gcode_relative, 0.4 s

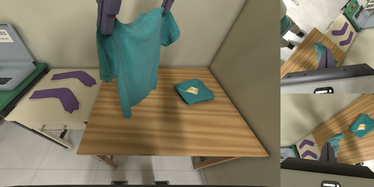R 592 -85 470, 37 23 -90, -54 -73 -41, 2. L 402 75 471, 16 40 -90, 64 66 40, 3. Base. Head 0 49. Camera 148 0 542, 66 0 -75, 0 -100 0

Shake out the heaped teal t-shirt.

T1 G91 G1 X7.2 Y-5.9 Z-12.1 A5.2 B-4.8 C1.1 S0.0
T2 G91 G1 X2.1 Y-1.5 Z-12.2 A5.7 B-4.8 C-1.1 S5.2
